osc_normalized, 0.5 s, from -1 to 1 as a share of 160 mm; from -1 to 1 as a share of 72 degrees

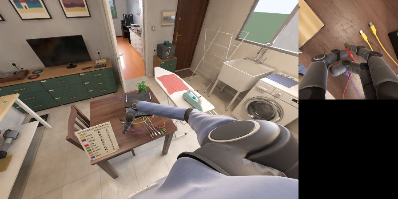R 710 -155 802, 23 18 -96, 61 -80 -1, 0, tips 0 -12 170, 15 10 176, -15 -25 119. Base. Camera 126 -52 1732, 61 -39 -69, -54 -84 0

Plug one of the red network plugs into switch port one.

[0.005, 0.068, -0.070, 0.228, -0.152, -0.289, 1.00, 0.000, 0.000, 0.000, 0.000, 0.000, 0.000, 0.000, 0.000, 0.000, 0.000, 0.000, 0.000]
